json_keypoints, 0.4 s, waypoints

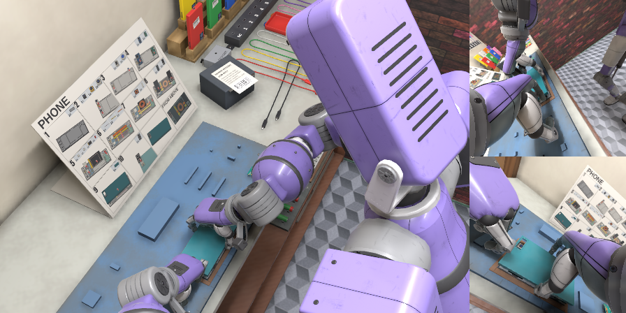R 412 1 47, 2 0 -100, 100 0 2, 49, tips 15 3 124, 15 90 123, 6 44 63, -11 43 56. L 383 138 48, 0 0 -100, -1 100 0, 24, tips 16 -20 107, 16 -74 108, 6 -44 74, -10 -40 66. Base. Camera 91 491 1057, 29 -56 -78, -88 -47 0
{"right": {"points": [409.3, 0.9, 167.2, 377.7, 1.0, 46.4, 446.5, 1.1, 48.0], "thumb": [15.5, 3.5, 124.2], "index": [15.2, 90.0, 123.2], "middle": [6.4, 44.5, 62.9], "ring": [-10.7, 43.0, 55.6]}, "left": {"points": [382.9, 137.6, 168.3, 382.8, 160.1, 48.4, 383.2, 115.8, 48.2], "thumb": [16.4, -19.6, 106.6], "index": [16.5, -74.1, 107.6], "middle": [6.2, -43.5, 74.3], "ring": [-9.9, -40.3, 66.1]}, "base": [0.0, 0.0, 0.000]}

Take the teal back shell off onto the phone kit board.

{"right": {"points": [494.9, -0.4, 169.6, 468.7, 0.9, 49.4, 522.7, 0.9, 49.8], "thumb": [16.2, 25.8, 123.4], "index": [16.1, 68.0, 122.0], "middle": [6.4, 44.5, 62.8], "ring": [-10.8, 43.1, 55.5]}, "left": {"points": [382.9, 137.6, 168.3, 382.9, 160.0, 48.4, 383.2, 115.9, 48.2], "thumb": [16.2, -19.6, 106.2], "index": [16.3, -73.7, 107.6], "middle": [6.2, -43.8, 74.7], "ring": [-9.9, -40.4, 65.4]}, "base": [-0.2, -0.1, 0.000]}
